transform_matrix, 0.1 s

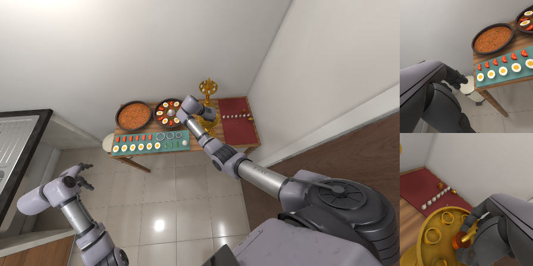R 547 -336 1091, 1 -1 -100, -40 -92 1, 12, tips 12 28 124, 22 65 125, 5 45 63, -12 43 56, -28 40 51. L 583 361 1143, -7 -3 -100, -99 11 6, 96, tips 15 12 123, 26 -105 124, 5 -106 125, -16 -106 122, -40 -102 103. Base. Camera 210 -34 1824, 35 -24 -91, -57 -82 0
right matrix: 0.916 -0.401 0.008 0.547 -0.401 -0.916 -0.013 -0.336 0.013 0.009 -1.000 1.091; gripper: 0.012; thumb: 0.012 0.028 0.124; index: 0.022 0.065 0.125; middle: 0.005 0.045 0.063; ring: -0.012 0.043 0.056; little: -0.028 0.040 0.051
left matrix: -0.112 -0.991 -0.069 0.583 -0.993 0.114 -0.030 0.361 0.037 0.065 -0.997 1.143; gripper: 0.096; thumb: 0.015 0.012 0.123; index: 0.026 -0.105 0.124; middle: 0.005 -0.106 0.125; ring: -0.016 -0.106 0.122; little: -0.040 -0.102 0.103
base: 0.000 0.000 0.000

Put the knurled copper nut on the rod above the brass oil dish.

right matrix: 0.654 -0.756 -0.010 0.548 -0.756 -0.654 -0.015 -0.336 0.004 0.018 -1.000 1.092; gripper: 0.000; thumb: 0.018 0.047 0.118; index: 0.021 0.053 0.121; ring: -0.012 0.043 0.055; little: -0.028 0.040 0.050
left matrix: -0.112 -0.991 -0.069 0.583 -0.993 0.114 -0.031 0.361 0.039 0.065 -0.997 1.143
